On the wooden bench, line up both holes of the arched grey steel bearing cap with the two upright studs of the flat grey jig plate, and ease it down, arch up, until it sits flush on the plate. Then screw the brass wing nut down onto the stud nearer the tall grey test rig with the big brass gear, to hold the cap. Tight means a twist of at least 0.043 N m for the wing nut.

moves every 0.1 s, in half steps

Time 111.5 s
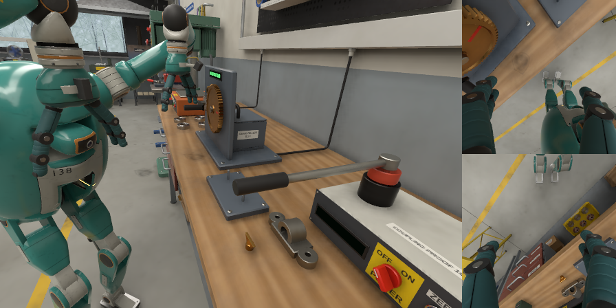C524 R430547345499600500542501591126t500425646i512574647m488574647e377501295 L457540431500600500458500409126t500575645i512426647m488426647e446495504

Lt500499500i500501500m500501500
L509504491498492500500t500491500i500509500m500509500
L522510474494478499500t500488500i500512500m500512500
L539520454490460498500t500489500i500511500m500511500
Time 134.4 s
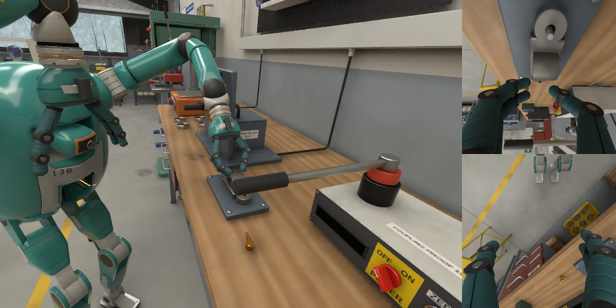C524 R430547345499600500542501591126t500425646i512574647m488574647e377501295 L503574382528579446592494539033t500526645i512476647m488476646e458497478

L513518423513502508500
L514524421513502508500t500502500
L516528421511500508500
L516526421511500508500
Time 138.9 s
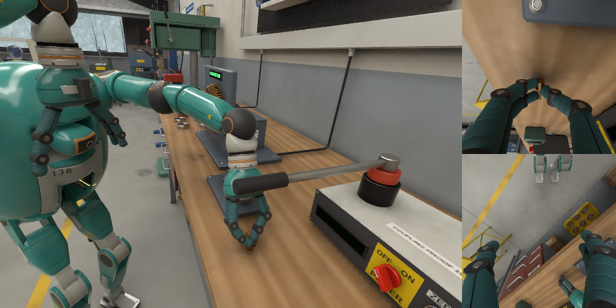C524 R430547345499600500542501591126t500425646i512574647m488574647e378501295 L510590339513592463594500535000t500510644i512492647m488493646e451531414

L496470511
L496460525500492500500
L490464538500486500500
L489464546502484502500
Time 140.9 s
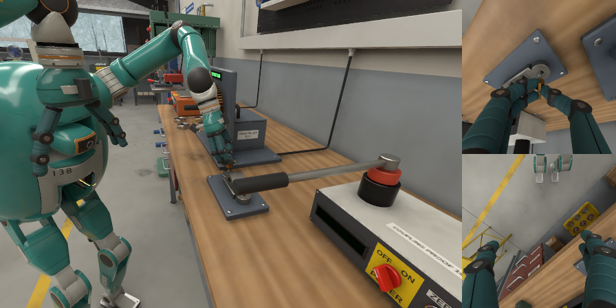C524 R430547345499600500542501591126t500425646i512574647m488574647e377500295 L498574399536592486536500593000t500510644i512492647m488493646e454489472

Lt500478488i500522488
hold
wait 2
L500504500500500502500
L500508500501500504500
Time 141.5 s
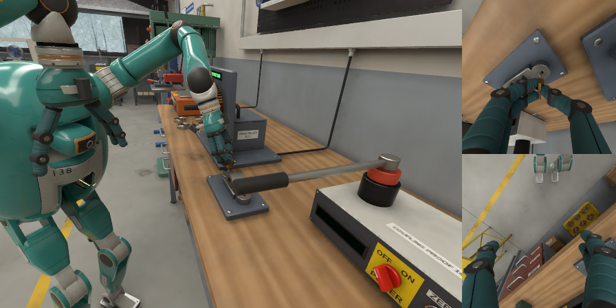C524 R430547345499600500542501591126t500425646i512574647m488574647e377500295 L498574399535593486537500593000t500510644i512492647m488493646e454489472

L500512500501500504500
L500512500
L500510500500500502500
L500510500
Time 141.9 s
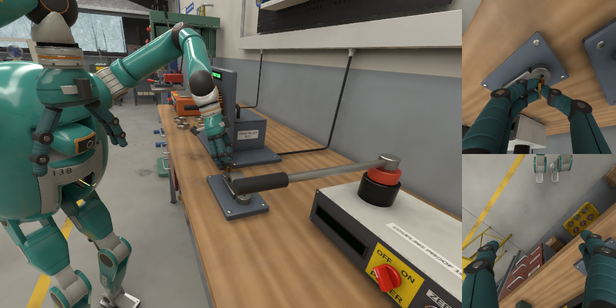C524 R430547345499600500542501591126t500425646i512574647m488574647e377500295 L498577399533593486536501593000t500510644i512492647m488493646e455490471

L500510500
L500510500
L500510500
L500510500
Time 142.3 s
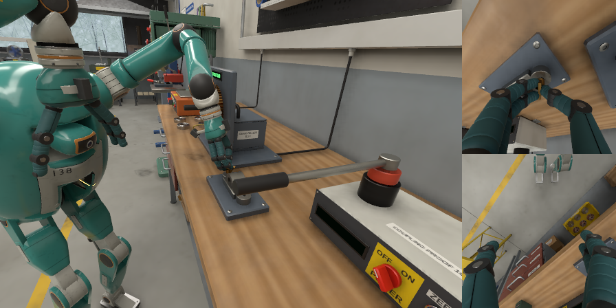C524 R430547345499600500542501591126t500425646i512574647m488574647e377500295 L498579399533593486536501593000t500510644i512492647m488493646e456491471

L500506500
L500500500
hold
hold
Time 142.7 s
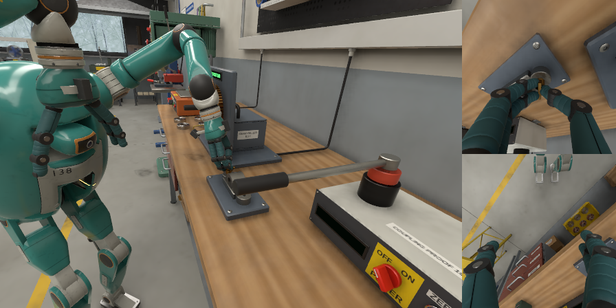C524 R430547345499600500542501591126t500425646i512574647m488574647e377501295 L497579399533593486536501593000t500510644i512492647m488493646e456491471

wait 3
Lt500487494i500514493m500511495
Lt500498499i500503499m500502499
L502498500t500501500i500499500m500499500
Lt500502500i500497500m500498500
Lt500503500i500497500m500497500
L500500500t500506500i500492500m500493500
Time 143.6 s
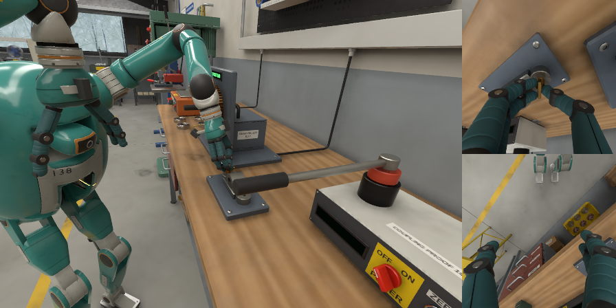C524 R430547345499600500542501591126t500425646i512574647m488574647e377500295 L498579399533593486536501593007t500513645i512489647m488490646e456491471

Lt500507500m500493500
Lt500503500i500495499
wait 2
Lt500500501
hold
L500498500502500502500
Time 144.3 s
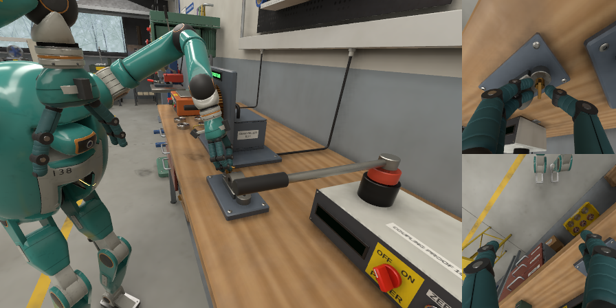C524 R430547345499600500542501591126t500425646i512574647m488574647e377500295 L498579399533593486536501593018t500518645i512483646m488484646e456491471

L502498500505498509500
L504500497507498517500
L506500497510496525500
L506498497513496530500
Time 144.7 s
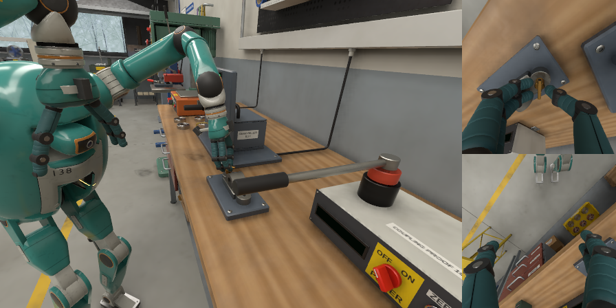C524 R430547345499600500542501591126t500425646i512574647m488574647e377500295 L498579399522597492535500594018t500518646i512483646m488484646e457493468

L504500497513496532500
L502502498510496529500
L502500500507498519500
L502500500504498512500
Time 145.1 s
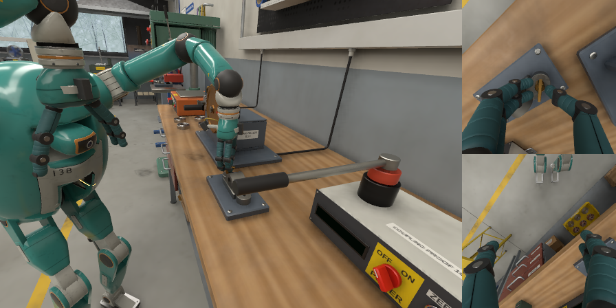C524 R430547345499600500542501591126t500425646i512574647m488574647e377500295 L498579399502600499532500595018t500518646i512483646m488484646e460499461

hold
hold
L500500500500504500500t500497500i500502500m500502500
L500500500500508500500t500494500i500504500m500505500
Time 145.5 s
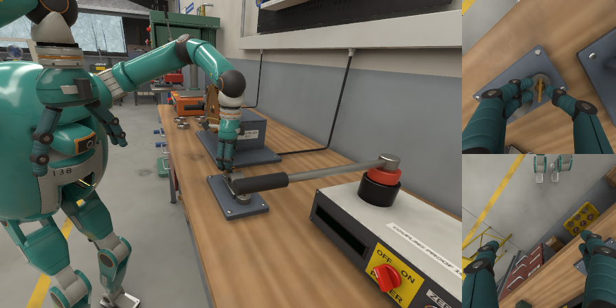C524 R430547345499600500542501591126t500425646i512574647m488574647e377500295 L498579399500600500533500594017t500517646i512483646m488484646e461500460

L500500500500510500500
L500500500500510500500t500494500i500504500m500505500
L500500500500510500500t500494499i500504500m500505500
L500500500500514500500t500499499i500504500m500505500
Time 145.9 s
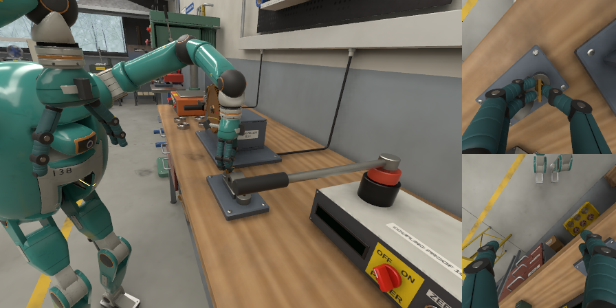C524 R430547345499600500542501591126t500425646i512574647m488574647e377500295 L498578399500600500540500592006t500512646i512488646m488490647e461500461

L500502498500524500500i500504500m500505500
L500502498500536500500i500504500m500505500
L500500500500552500500t500489496i500505498m500506497
L500500502500568500500t500480491i500511495m500511494
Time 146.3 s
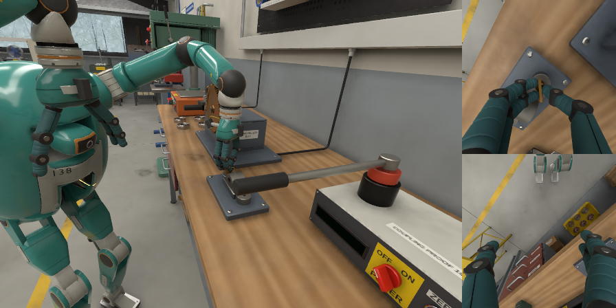C524 R430547345499600500542501591126t500425646i512574647m488574647e377501295 L498579399500600500568500574003t500512645i512491646m488493647e462502462

L500502502500588500500t500473485i500517491m500517490
L500500500500604500500t500476486e505510505
L498500498500612500500m500520489
L498500498500612500500t500476487
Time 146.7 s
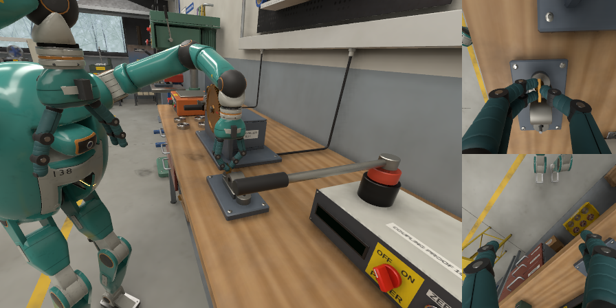C524 R430547345499600500542501591126t500425646i512574647m488574647e377501295 L499579399500600500599500516000t500510645i512492646m488493647e463504463

L498500498500612500500
L498500498500614500500
L498500498502614500500e503510504
L498500498502612500500
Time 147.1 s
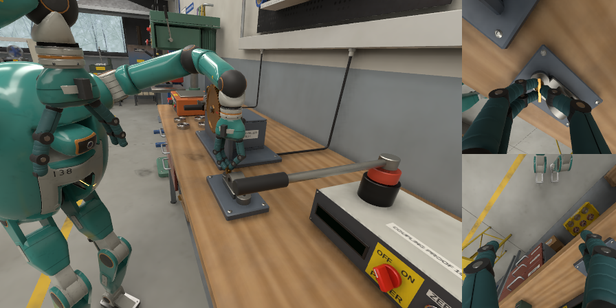C524 R430547345499600500542501591126t500425646i512574647m488574647e377501295 L499579399500600500578500438000t500510645i512491646m488493647e464507464

L498500498500614500500
L496500501500614500500
L496500501500612500500
L496500501500612502500e502508502
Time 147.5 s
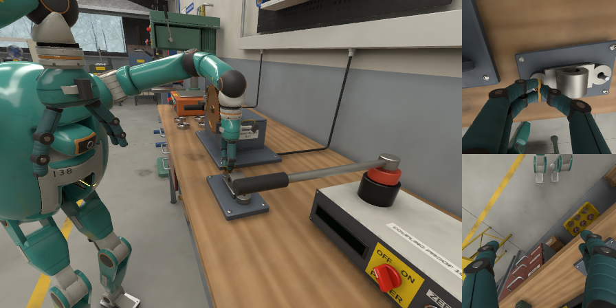C524 R431547345499600500542501591126t500425646i512574647m488574647e377501295 L499579399501600500506500400000t500509645i512491646m488493647e465511466

L496500501502612500500
L496500501502614500500
L496500501500614500500
L498500502500614502500
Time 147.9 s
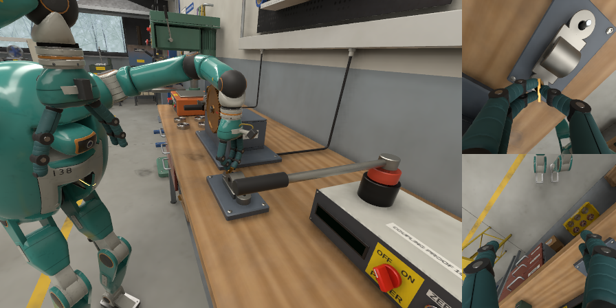C524 R430547345499600500542501591126t500425646i512574647m488574647e377500295 L499579399501600500430500429000t500509645i512491646m488493647e465513466

L498500502502612502500e500506502
L498500502502614500500
L498500502500612500500
L498500502500614500500t500478488
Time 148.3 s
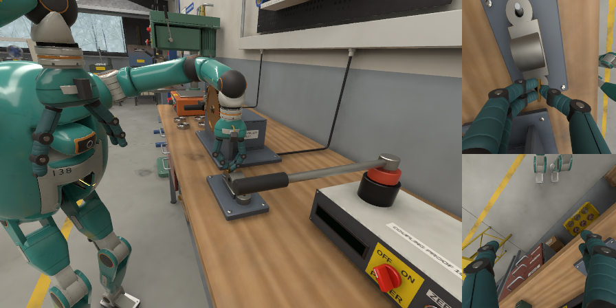C524 R430547345499600500542501591126t500425646i512574647m488574647e377500295 L499579399500600500400500504000t500509645i512491646m488492647e466515466

L498502502500610500500
L498502502500604500500e502504502
L500500502502584502500
L500500502502558502500
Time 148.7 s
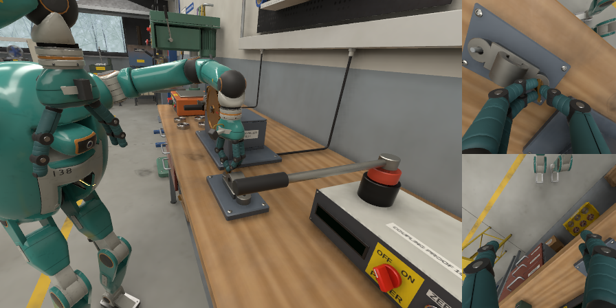C524 R430547345499600500542501591126t500425646i512574647m488574647e377501295 L499579399500600500429500571000t500509645i512491646m488492647e466516466

L500500502500530500500
hold
hold
Li500518491m500521488
Lt500483492i500514494m500517492
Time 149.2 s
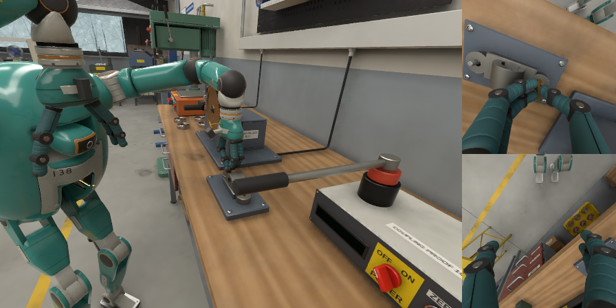C524 R430547345499600500542501591126t500425646i512574647m488574647e377501295 L499579399500600500439500579000t500509645i512491646m488492647e466517467

L500498502t500494497i500505498m500506497
L500496502t500501500i500499500m500499500
Lt500502500i500498500m500498500
L500494500t500503500i500497500m500497500
L500492500t500504500i500497500m500496500
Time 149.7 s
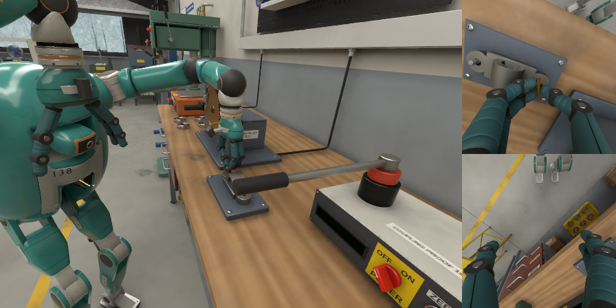C524 R430547345499600500542501591126t500425646i512574647m488574647e377501295 L499578399500600500439500579007t500512645i512488647m488489647e466517467

L500490500t500509500i500491499m500490499
L500486500500492500500i500493500
L500482498500478500500m500494500
L500488498500446500500
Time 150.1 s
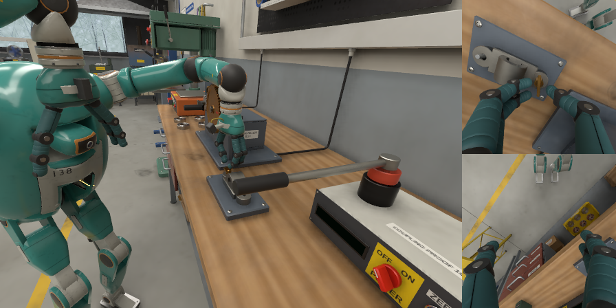C524 R430547345499600500542501591126t500425646i512574647m488574647e377501295 L499575399500600500430500571023t500520645i512481646m488481646e466515466

L500496500500412500500t500501500
L500500500500396500500
L500500500500392500500e496486499
L500500500498392500500
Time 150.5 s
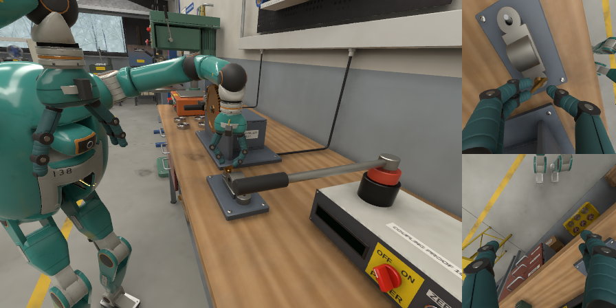C524 R430547345499600500542501591126t500425646i512574647m488574647e377501295 L499575399500600501400500503023t500521645i512481646m488480647e466513466

L500498500498392500500
L500500500500392500500
L500500500500394500500e496488499
L500500500500392500500
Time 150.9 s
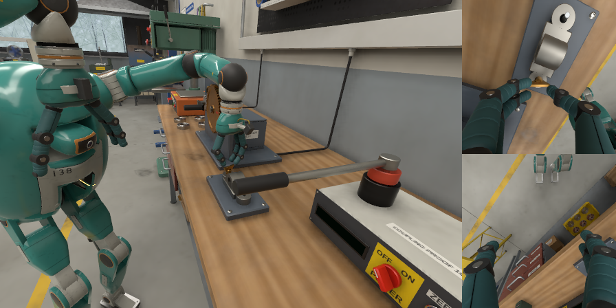C524 R430547345499600500542501591126t500425646i512574647m488574647e377501295 L499574399500600500428500431024t500521645i512481646m488480647e465511466

L500500500500392500500
L500502500500392500500
L500500500500392500500e495484497
L500500500500392500500
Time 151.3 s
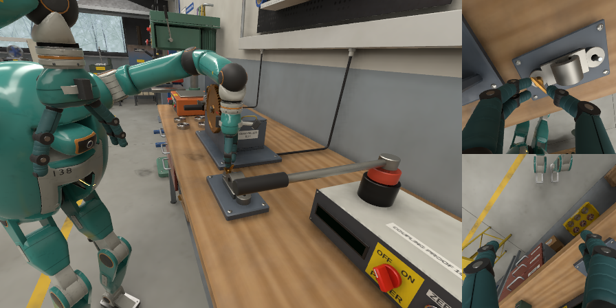C524 R430547345499600500542501591126t500425646i512574647m488574647e377501295 L499575399500600500500500400024t500521645i512481646m488480647e464509465

L500500500500394500500
L500498498500392498500
L500500500500392500500
L498500500500394500500e493482495
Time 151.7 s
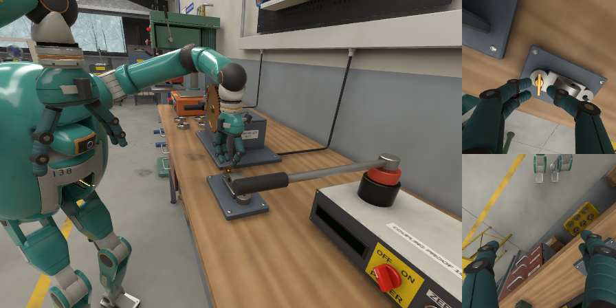C524 R430547345499600500542501591126t500425646i512574647m488574647e377501295 L499575399500600500572500430024t500521645i512481646m488480647e464507464

L500500500500394500500
L500498498500394500500
L500502500500392500500
L500500500500392500500
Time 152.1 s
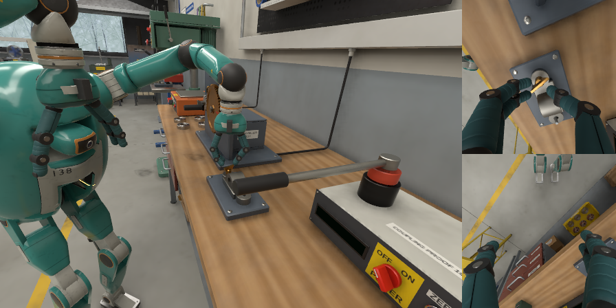C524 R430547345499600500542501591126t500425646i512574647m488574647e377501295 L499575399500600500600500502024t500521645i512481646m488480647e462503463

L500500500500392500500e493482493
L500500500500392500500
L500498500500392500500
L500502500500392500500
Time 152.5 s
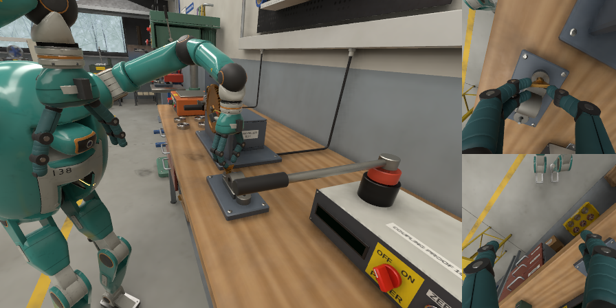C524 R430547345499600500542501591126t500425646i512574647m488574647e377500295 L499575399500600501568500574024t500521645i512481646m488480647e461500461

L500500500500394498500
L500498500500392500500e488478488
L500500500498398500500
L500508500498428500500
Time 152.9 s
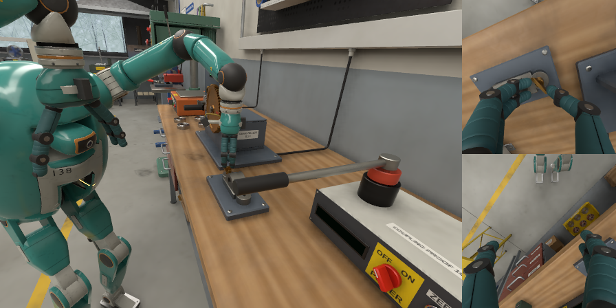C524 R430547345499600500542501591126t500425646i512574647m488574647e377500295 L499575399500600500499500600024t500521645i512481646m488480647e459496459

L500518500500464500500
L500522500500486500500
L500518500
L500510500
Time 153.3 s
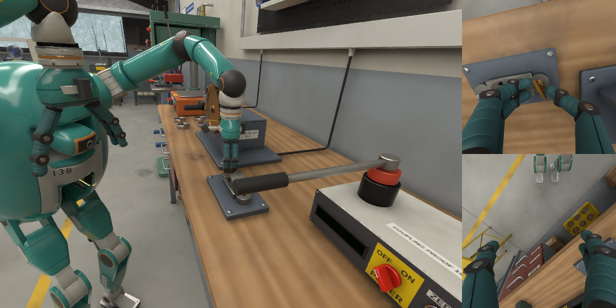C524 R430547345499600500542501591126t500425646i512574647m488574647e377500295 L499579399500600500489500599024t500521645i512480646m488480647e459497459

hold
hold
L500500500500504500500t500497500i500504500m500505500
L500500500500508500500t500496500i500505500
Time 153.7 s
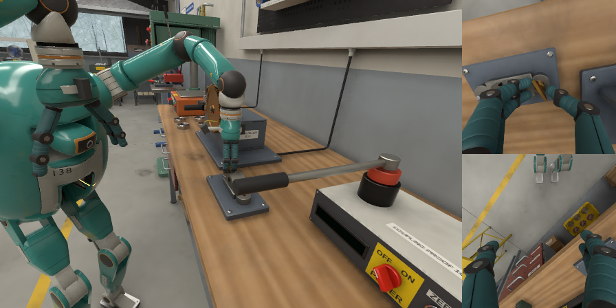C524 R430547345499600500542501591126t500425646i512574647m488574647e377500295 L499579399500600500491500600021t500519645i512481647m488482647e459497459

L500500500500510500500i500505500m500505500
L500500502500510500500t500496501i500499500m500506500
L500500502500512500500t500496501m500505500
L500500500500514500500t500495500m500506500
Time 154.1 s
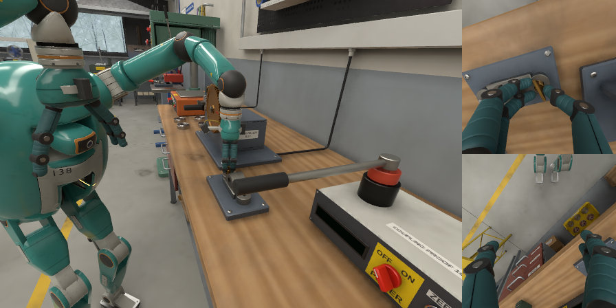C524 R430547345499600500542501591126t500425646i512574647m488574647e377500295 L499579399500600500499500600013t500515646i512481647m488488647e460498459

L500500500502524500500t500494500m500506500
L500500500502536500500t500499500m500506500
L500500498500552500500t500498499i500502499m500501499
L500502500500568500500t500490495i500509497m500507496
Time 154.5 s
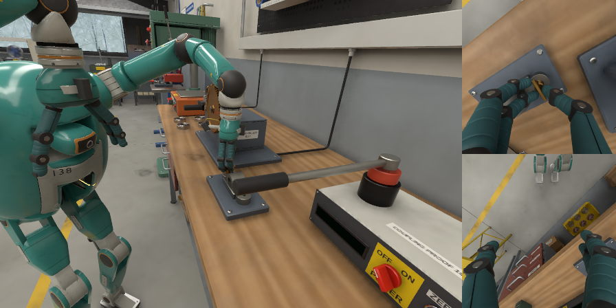C524 R430547345499600500542501591126t500425646i512574647m488574647e377500295 L499579399500600501530499595009t500513646i512481647m488493647e460499460

L500502500500588500500t500481491i500515495m500512494
L498500500500604500500t500478489i500516494m500516492
L498500500500612500500t500482491i500510497m500515493
L496500501500614502500t500481490i500509497m500518491e505512507
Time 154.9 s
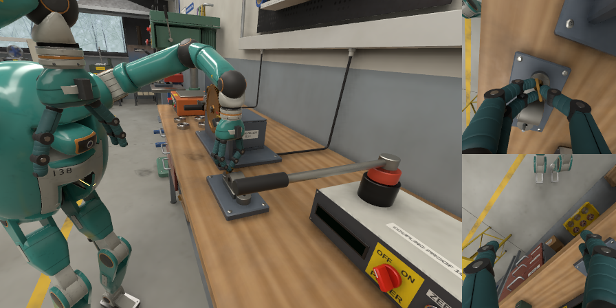C524 R430547345499600500542501591126t500425646i512574647m488574647e377500295 L499579399501600500588500547002t500509645i512488645m488493646e462503462

L496500501502614500500t500479488i500511495m500519489
L496500501502612500500t500478487i500512495m500520489
L496500501500612500500t500477487m500521489
L496500503500614502500
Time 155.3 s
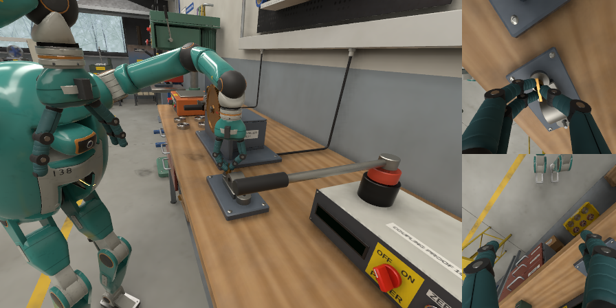C524 R430547345499600500542501591126t500425646i512574647m488574647e377501295 L499579399500600500594499466001t500509645i512488645m488493646e463506464

L496500503502614500500
L498500502502612500500e502506502
L498500502502612500500
L498500502502612500500
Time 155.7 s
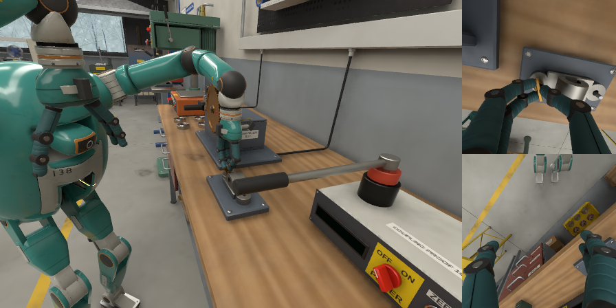C524 R430547345499600500542501591126t500425646i512574647m488574647e377501295 L499579399500600500538500407001t500509645i512488645m488493646e464508464

L499500504500612500500
L499500504500606500500
L500500502502578500500
L500500502502548500500
